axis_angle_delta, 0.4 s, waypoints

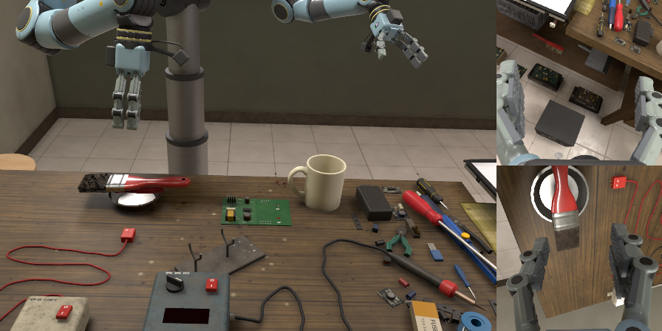R 403 -445 177, 14 -25 -96, 68 -68 28, 62. L 590 255 202, 75 -44 -50, -40 -90 19, 104. Camera 1140 -874 567, -60 62 -50, 71 71 3

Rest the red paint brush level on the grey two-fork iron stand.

right position: 0.0 0.0 -0.6; rotation: 0.66 -0.59 0.46 0.1
left position: 0.0 0.0 -0.5
